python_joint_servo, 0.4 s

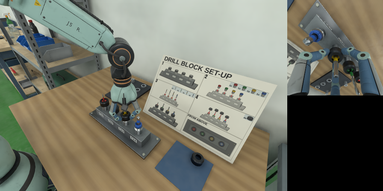R joints 31 10 110 7 52 -144, 358 -212 99, 0 0 -100, -33 94 0, 36, tips 0 -25 146, 23 13 146, -22 14 146. Torso joints 226. Base. Camera 107 -513 481, 62 51 -59, 65 -76 1
arm.servo_j([0.534, 0.166, 1.920, 0.115, 0.913, -2.505])
arm.gripper.move(0.036)
arm.move_thumb(0.000, -0.025, 0.146)
arm.move_index(0.023, 0.013, 0.146)
arm.move_middle(-0.022, 0.014, 0.146)
torso.move(0.226)
base.move(0.000, 0.000, 0.000)

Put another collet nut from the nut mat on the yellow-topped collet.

arm.servo_j([0.538, 0.164, 1.917, 0.117, 0.920, -2.506])
arm.gripper.move(0.023)
arm.move_thumb(0.000, -0.026, 0.146)
arm.move_index(0.024, 0.013, 0.146)
arm.move_middle(-0.023, 0.015, 0.146)
